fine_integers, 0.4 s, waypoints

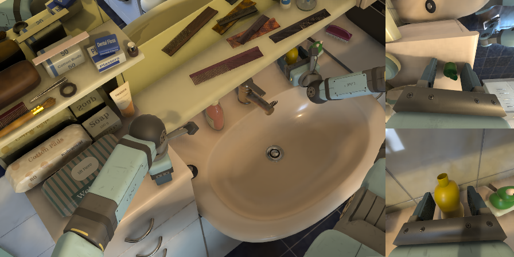R 484 -805 54, 85 -53 -8, -53 -85 0, 69. L 517 -157 312, 0 0 -100, -82 57 0, 51. Camera 112 154 1322, 34 -38 -86, -83 -55 -8
48391,-80525,5417,19924,-5703,18315,6892,51734,-15683,31246,-14556,27836,-7,5147

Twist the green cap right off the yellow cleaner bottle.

47908,-80249,5557,19934,-5698,18304,6892,51609,-15659,31570,-14557,27840,-15,5147
